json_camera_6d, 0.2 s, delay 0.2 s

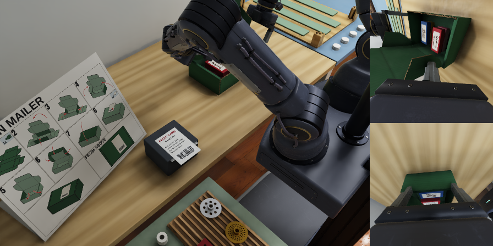R 256 -322 1262, -31 82 48, 69 54 -49, 102. L 49 -247 1113, 35 -7 94, -50 83 24, 0. Base. Camera 808, 0 -67 -74
{"right": {"position": [0.256, -0.322, 1.262], "rotation": [0.659, -0.175, 0.732, 0.686, 0.539, -0.489], "gripper": 0.102}, "left": {"position": [0.049, -0.247, 1.113], "rotation": [0.796, 0.548, -0.257, -0.496, 0.834, 0.244], "gripper": 0.000}, "base": [0.000, 0.000, 0.000]}

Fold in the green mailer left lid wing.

{"right": {"position": [0.256, -0.310, 1.273], "rotation": [0.674, -0.189, 0.714, 0.676, 0.547, -0.493], "gripper": 0.102}, "left": {"position": [0.066, -0.261, 1.127], "rotation": [0.834, 0.547, -0.069, -0.526, 0.828, 0.196], "gripper": 0.000}, "base": [0.000, 0.000, 0.000]}
